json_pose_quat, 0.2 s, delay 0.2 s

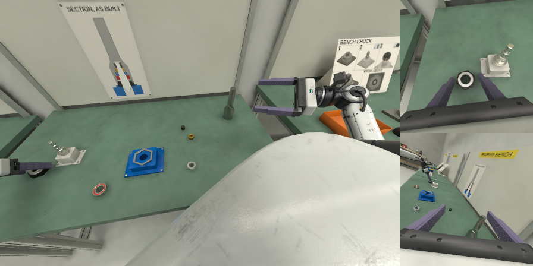R 325 -522 1027, 87 46 -17, 49 -83 27, 128. L 741 268 829, 50 -23 -83, -41 -91 0, 76. Base. Camera 130 -52 1299, 52 -45 -73, -65 -76 0
{"right": {"position": [0.325, -0.522, 1.027], "rotation": [0.067, -0.710, -0.288, -0.639], "gripper": 0.128}, "left": {"position": [0.741, 0.268, 0.829], "rotation": [0.062, 0.936, -0.202, 0.281], "gripper": 0.076}, "base": [0.000, 0.000, 0.000]}

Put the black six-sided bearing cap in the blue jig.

{"left": {"position": [0.741, 0.268, 0.825], "rotation": [0.063, 0.936, -0.204, 0.280]}}
